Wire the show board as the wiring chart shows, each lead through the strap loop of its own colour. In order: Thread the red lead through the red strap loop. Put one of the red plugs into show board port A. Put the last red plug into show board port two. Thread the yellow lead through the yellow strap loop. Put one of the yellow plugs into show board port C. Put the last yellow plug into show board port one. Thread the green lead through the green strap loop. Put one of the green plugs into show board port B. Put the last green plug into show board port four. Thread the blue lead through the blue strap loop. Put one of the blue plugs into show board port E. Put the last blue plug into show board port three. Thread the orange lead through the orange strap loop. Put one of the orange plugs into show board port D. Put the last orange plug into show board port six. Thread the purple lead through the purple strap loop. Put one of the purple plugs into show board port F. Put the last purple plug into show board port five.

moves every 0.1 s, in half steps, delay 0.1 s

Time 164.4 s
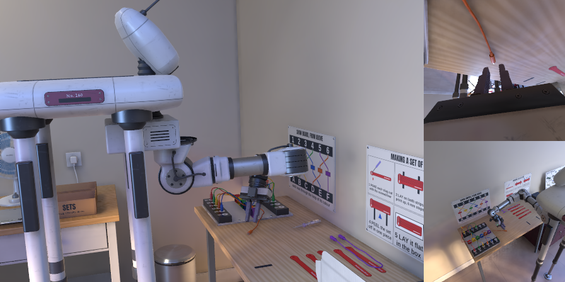C509 R531648636476586454589500454022e560577576

R497530497505504497500
R497540497507506496500
R497538497505504497500
R500534498504504499500
R500526498502502500500
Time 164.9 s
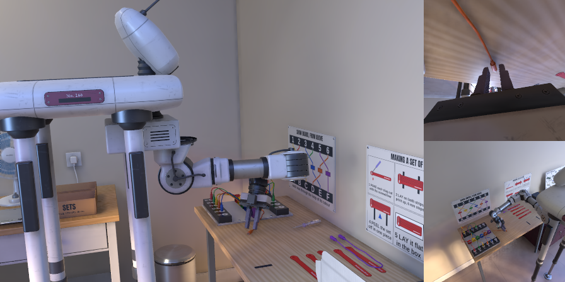C509 R530655635477588458587500452022e560580574

R502514500
hold
R500502500
hold
hold
R500502500500500500479
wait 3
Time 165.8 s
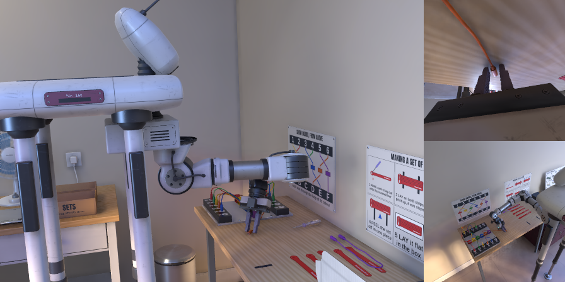C509 R530658635477588459587500451022e560582574

hold
hold
R498490500502500500500
R498468500506502499500
R509442510513506493500
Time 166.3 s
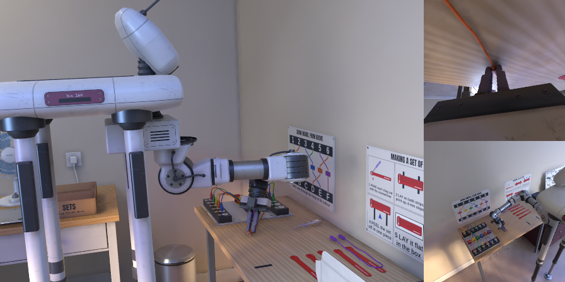C509 R530656635477589460587500451011e560581574

R523420527518510489500
R543414547521510486500
R560420567523512486500
R570428581525512483500
R573430587525512483500
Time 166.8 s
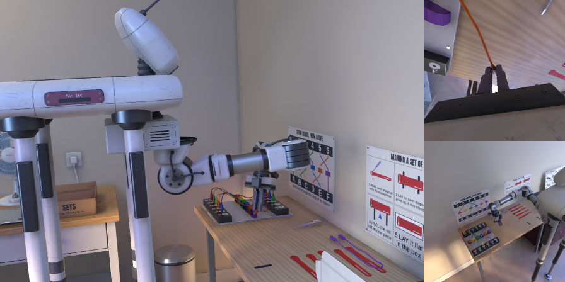C509 R540638646484596477582500443011e560570570

R575430586524512482500
R575432584524514482500
R571436587527516477500
R568444592533522469500
R558462593543530458500
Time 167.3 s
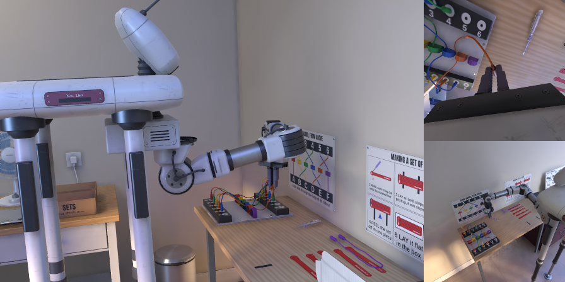C509 R558621667500600499575500434011e558562577

R542486584548540447500e494480501
R528514569550542438500e494484508
R515536552547540433500e494494524
R510552531542530436500e494506534
R504562509535520444500
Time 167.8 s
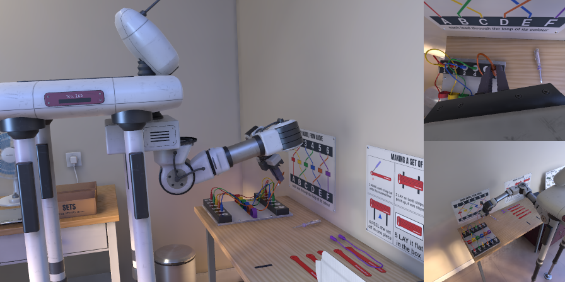C509 R568621685551581527549499413011e556557581

R503566495527514452500
R500564494519510462500
R499558496514506472500
R500550498508504482500
R500534498504502491500
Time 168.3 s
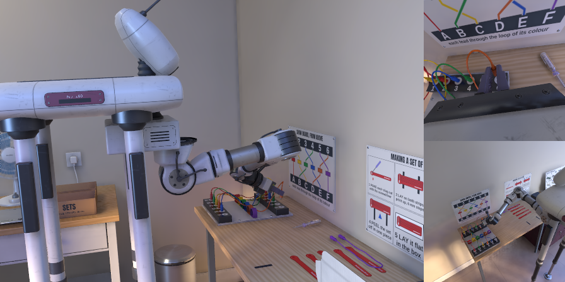C509 R568636685578552534540500408011e556566589

R500516498
hold
hold
hold
R500510500501502496500
R500518500504502491500
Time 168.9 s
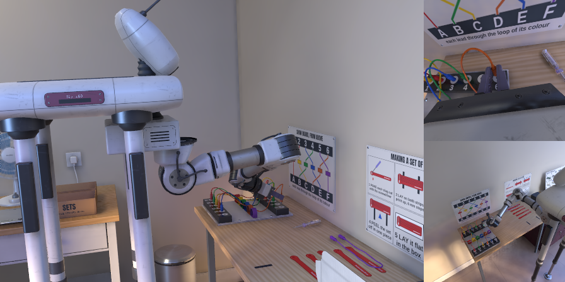C509 R568639684579550534539500408011e556570591

R500524502e496514517
R500522500503500495500
R500520500
R500526500
R500530500
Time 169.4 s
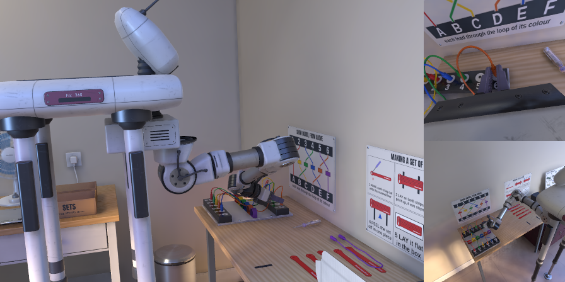C509 R568644685583544535539500408011e556573594

R500532500
R500528500
hold
hold
R500518500
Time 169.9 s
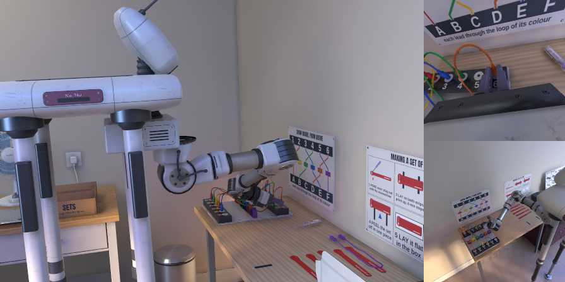C509 R568645684584542535539500408011e555575595

R500510500
R500504500
R500498500
hold
hold
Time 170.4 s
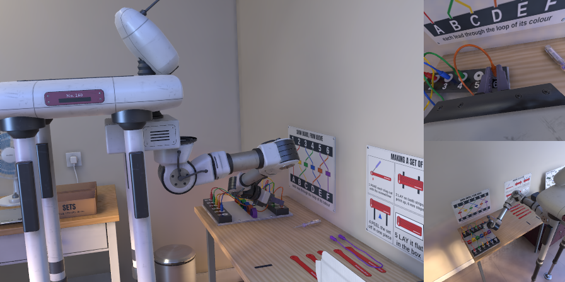C509 R568645685582545535539500408011e556574594

hold
hold
R500498500500500500510
hold
hold
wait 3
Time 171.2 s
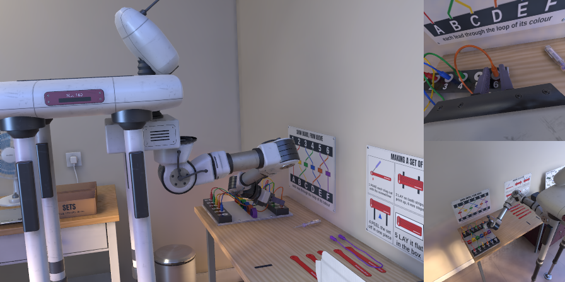C509 R568645685582545535539500408021e556574594

R488494495
R470484487
R461468483498500507500e500472492
R461452483492500518500
R479436481485496531500
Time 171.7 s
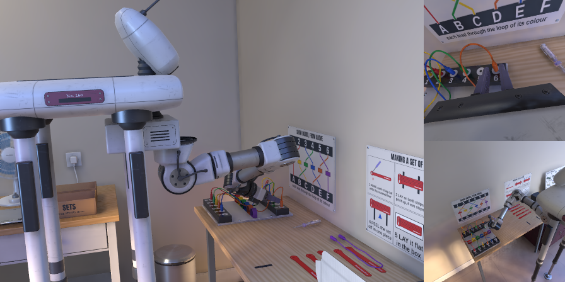C509 R562641682581548534539500408021e556572593

R498432476479492540500
R520446458478480543500
R537472433479466538500
R551496409481456530500
R557510399482452525500e491476341
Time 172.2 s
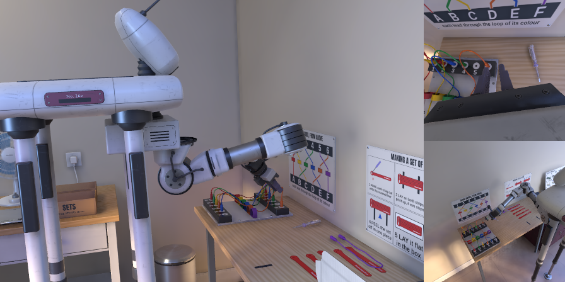C509 R565629671555576534554499416021e558559572

R558514395481450521500
R562514394478448520500
R563516389476446518500
R564518387473444517500
R566518385471442516500
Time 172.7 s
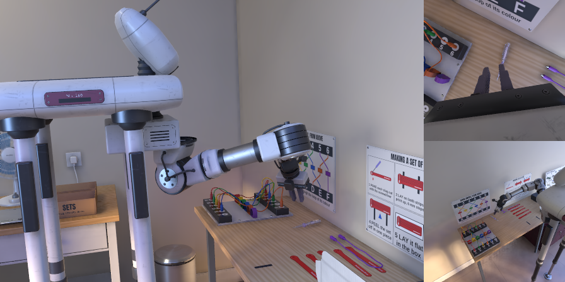C509 R580632644523590536585499447021e553555539

R565518383468442512500
R565518383467442508500
R563520383467442506500
R561526390468444502500
R557536399469448500500
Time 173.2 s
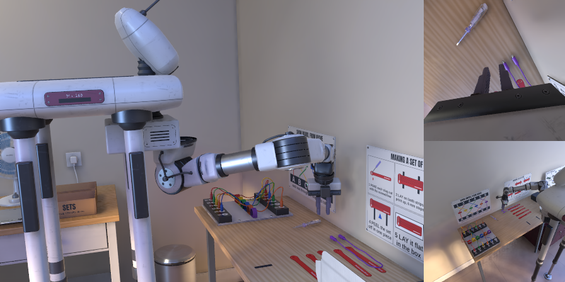C509 R596637615501599516600500494021e551560529

R546542418475458498500
R530540447483470496500
R516530471489482497500
R508514490
R501504498
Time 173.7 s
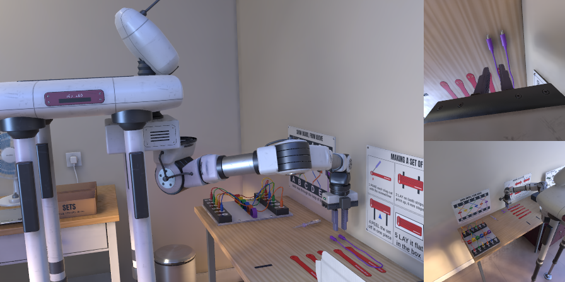C509 R604645599500600500598500522021e552564529

hold
R500500500
R502504500500500500495
R501522496
R502542491500502500500
R503556487500504500500
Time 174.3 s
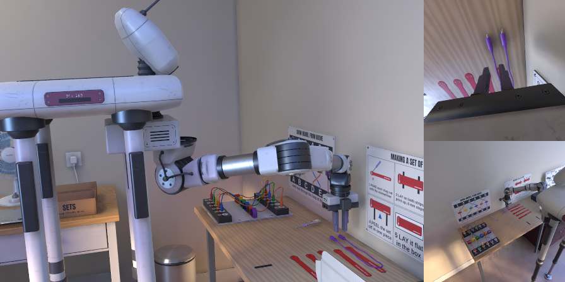C509 R604647599500600500598500522016e552565529

R501558489
R500548494
R500534498
R500518500
hold
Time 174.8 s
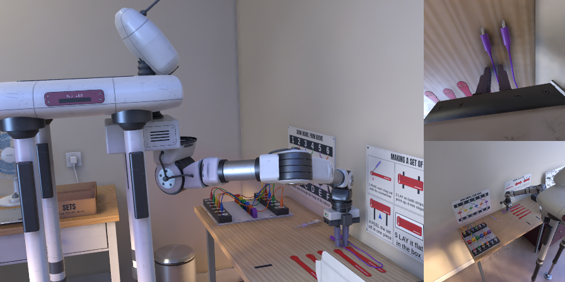C509 R605659597500600500598500520016e553571529

hold
R500510500500500500484
hold
hold
hold
hold
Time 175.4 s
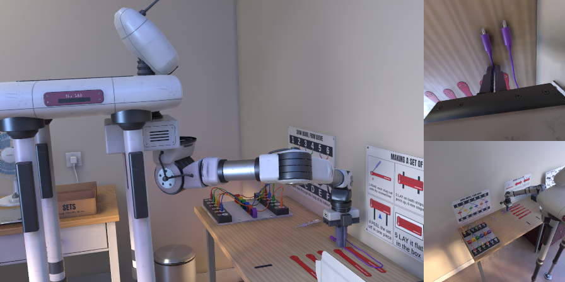C509 R604659597500600499598500520003e553571529

hold
R504496501
R502472501
R495434503501498498500
R481396507503494495500
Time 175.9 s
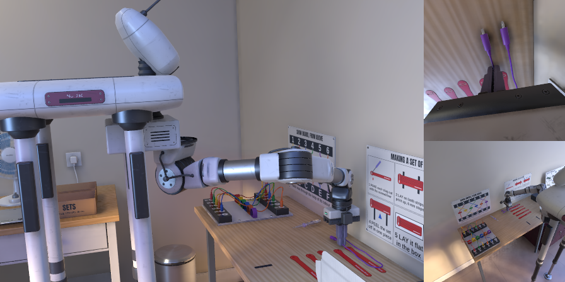C509 R605656597500600500598500520002e553570529

R472378511502492493500
R464374513502490491500
R461372516501488489500
R459372517503486489500e471458474
R461370516504488491500e477480475
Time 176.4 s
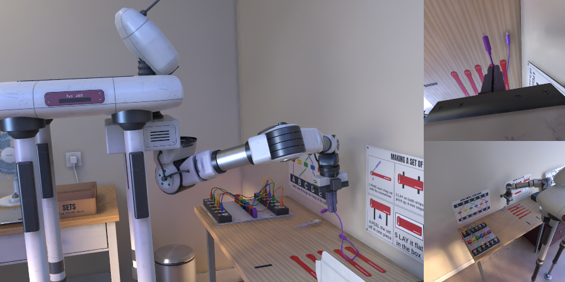C509 R597625600508600502596491528002e546553524

R463372516504488491500e484494479
R461372516501488489500e491496488
R457374517501488489500e492490494
R450378521502486491500e488472501
R438384524502484491500
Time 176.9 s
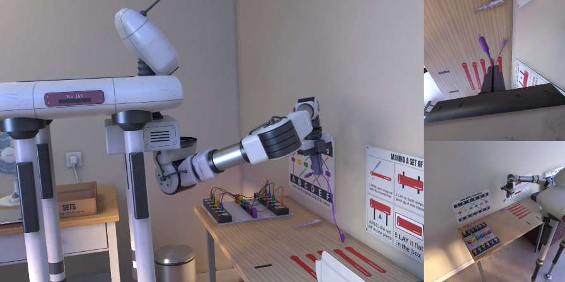C509 R587593605517598507591482538002e542549519

R421398530502482493500e485462506
R403414534503480495500e500488510
R390434538503478497500e508496515
R382454540504478499500
R375468544504478501500
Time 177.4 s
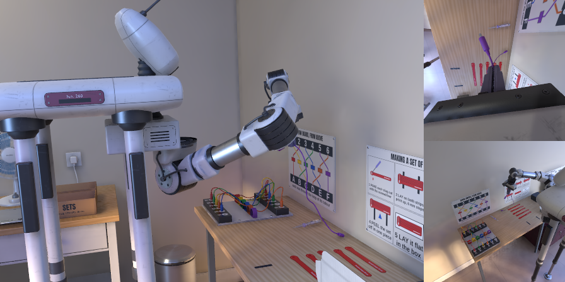C509 R564570613521597513582475552002e540543521

R371478545505478503500
R371484545505478503500
R371486545503476503500e516486548
R372492551503474503500e532498568
R376500558503468503500e530492579
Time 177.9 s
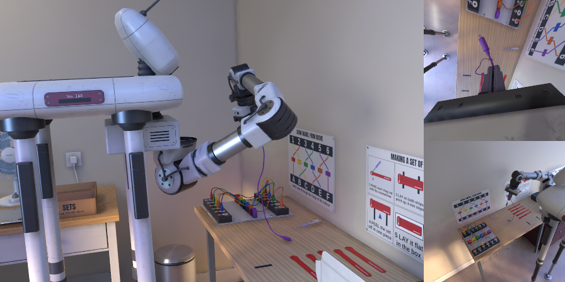C509 R532565624517596520570474566002e541537528

R404522571501462504500e521484577
R447552583497452505500
R501576586495450505500
R544586578494454508500
R568588567491460506500
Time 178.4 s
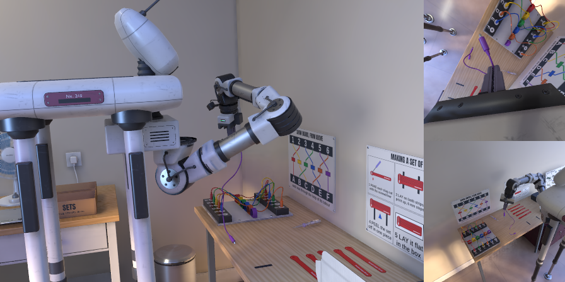C509 R518575643506597522543478588002e548538548

R577586561491464506500
R581586560491464506500
R582586558490466509500
R582588558490466509500
R581588558490466509500
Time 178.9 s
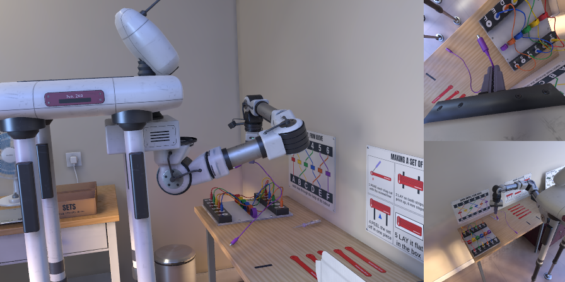C509 R537597658493599513515488598002e557555561

R581588558490464509500
R582586558490464509500
R578588557490468509500
R571590554490470509500
R556594552492476508500
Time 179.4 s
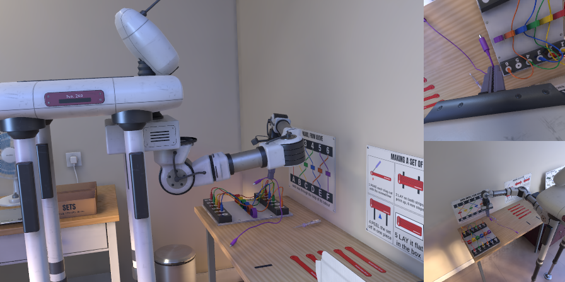C509 R555615670483598502488496599002e559569580

R540596546494484508500
R524590537495490505500
R511572526
R504548516500500502500
R501522506
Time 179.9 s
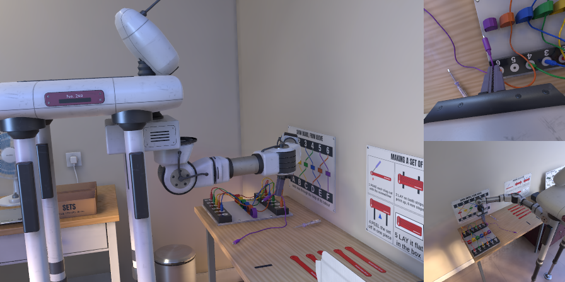C509 R563638681477597494475500597002e555580597

R500508500500500500500
R500500500
R500500500
hold
hold
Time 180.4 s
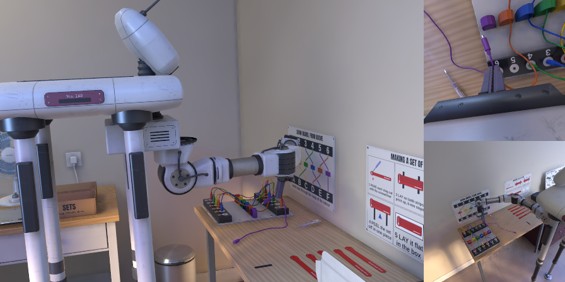C509 R563639682476597494475500597002e554581598

R492516500500512500500
R481532499500522500500
R474542496500524500500
R472540495500518500500
R470534495501510498500
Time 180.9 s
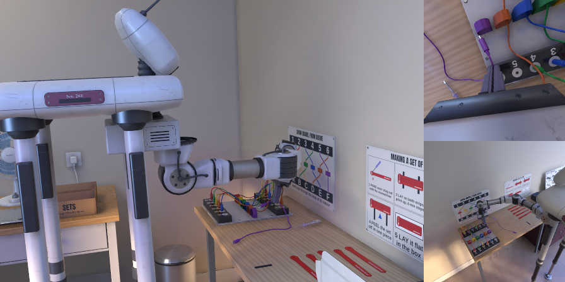C509 R559645681476597497488500599002e555584595

R469528493501504496500
R467524492500500494500
R467522492500500494500
R467518492500500492500
R469512491502500491500
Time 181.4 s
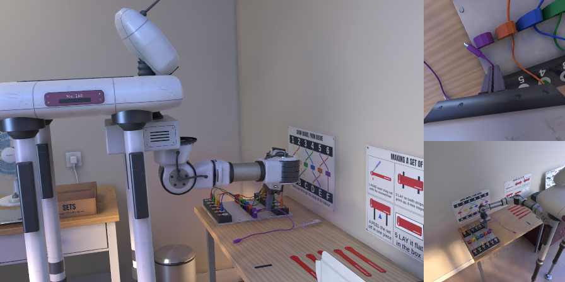C509 R551652679481598498491500600002e557587591

R469510491502500491500
R471510491500500492500
R473508492500500492500
R476506494500500492500
hold
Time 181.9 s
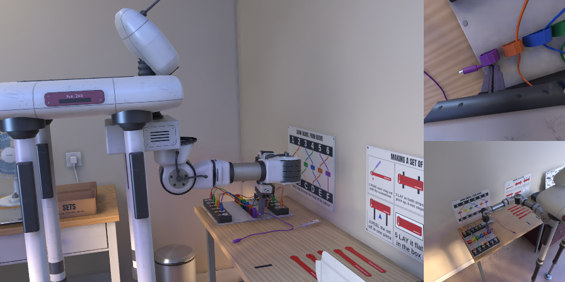C509 R544655677489599499490500600002e557586589

hold
R500500500
hold
hold
hold
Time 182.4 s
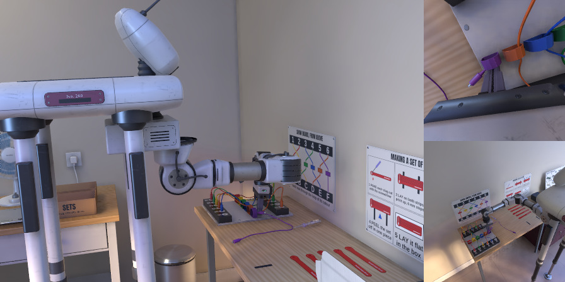C509 R543655677490599499490500600002e557586588

R514496505501492504500
R527492510500482508500
R536486512499478511500
R536480512497480511500
R534472512498488509500
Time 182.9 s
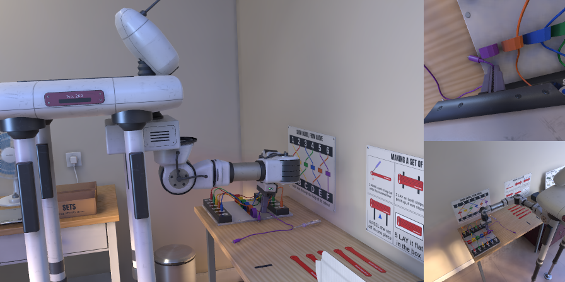C509 R548653679484599497479500598002e557586590

R533466510498494509500
R531462509498498507500
R531460509498500507500
R531460507499500504500
R531462507499500504500
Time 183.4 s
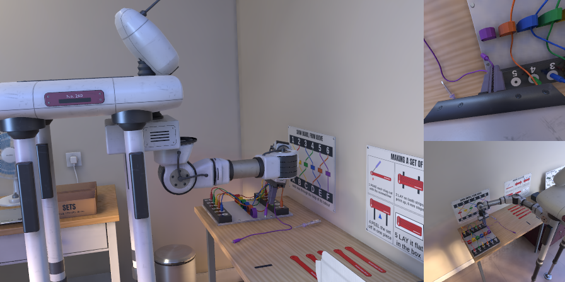C509 R556644681478597494476500597002e555583595

R532474504
R533488500
R522498499
hold
hold
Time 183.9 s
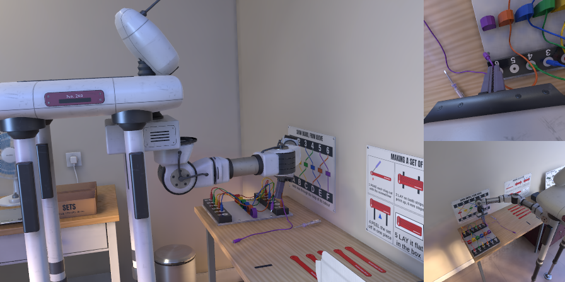C509 R563639682476597494475500597002e555581598

hold
hold
hold
hold
R487506499511506510500
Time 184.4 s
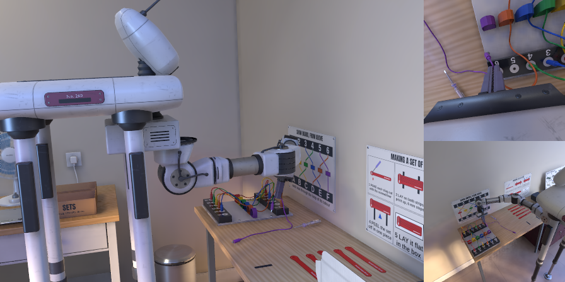C509 R563639682476597494475500597002e554581598

R474510496520512522500
R469512493527516532500
R468512496528516536500
R472510497523514535500
R479510497518510531500
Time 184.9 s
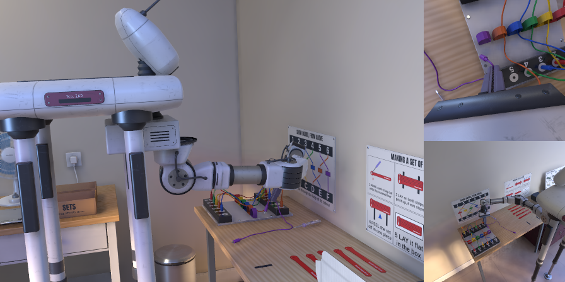C509 R557642681457589514488479597002e557590587

R487506499511504518500
R496502501506502507500
R498498500
hold
hold
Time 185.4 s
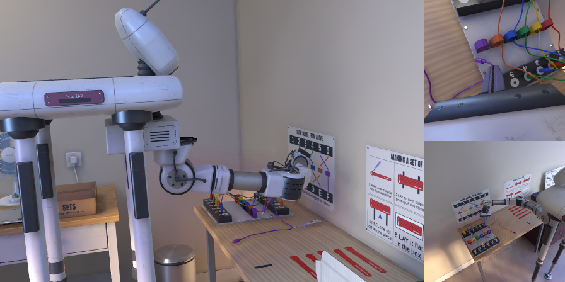C509 R554643681448582522494471595002e558597581

hold
hold
R500502500498514500500
R498502500498528500500
R498500500498540500500
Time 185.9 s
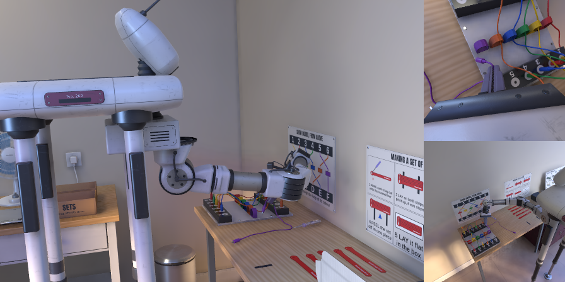C509 R554643681449583524500472596002e558597581

R498498500500544500500
R498498500500546502500
R498500499502546501500
R496502499502542500500
R494504500502534500500
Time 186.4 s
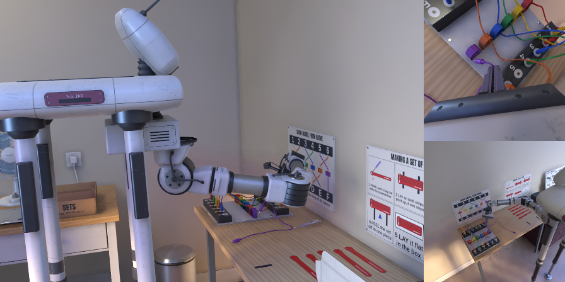C509 R553643681462582542536472589002e559598569

R489508499500520500500
R489510497
R491506496
R498502499
hold
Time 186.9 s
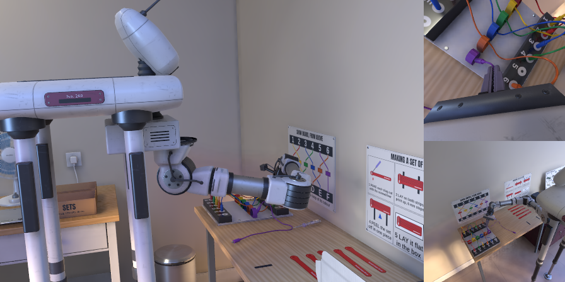C509 R551645680467582546546471584002e559598563

hold
hold
R496510499
R491518496
R486524495496500501500
